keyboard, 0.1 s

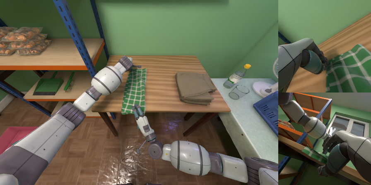R -26 622 316, -39 36 85, -14 -93 33, 71, tips 21 12 153, 30 103 154, 6 103 154. L -84 583 740, -2 96 28, 7 28 -96, 0, tips 19 -51 153, 31 -62 155, 5 -56 152. Base. Head 0 52. Camera 1385, 0 78 62, 100 0 0

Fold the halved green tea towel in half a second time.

R> a8 w3 x1
